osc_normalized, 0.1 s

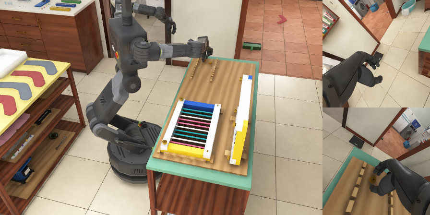R 596 77 39, 0 0 -100, 74 68 0, 39, tips 14 20 125, 24 74 125, 6 74 125, -10 40 66, -22 39 59. L 455 396 140, 0 0 -100, -93 -37 0, 29, tips 15 -25 125, 23 -69 125, 6 -69 126, -10 -41 66, -22 -39 60. Base. Camera -406 -1667 1171, 27 73 -63, 93 -36 -3

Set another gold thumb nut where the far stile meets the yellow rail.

[0.000, 0.000, -0.019, 0.000, 0.000, 0.000, 0.19, 0.000, 0.000, 0.000, 0.000, 0.000, 0.000, 0.000, 0.000, 0.000, 0.000, 0.000, 0.000, 0.000, 0.000, 0.000, 0.000, 0.000, 0.000, 0.000, 0.000, 0.000, 0.40, 0.000, 0.000, 0.000, 0.000, 0.000, 0.000, 0.000, 0.000, 0.000, 0.000, 0.000, 0.000, 0.000, 0.000, 0.000, 0.000, 0.000, 0.000]
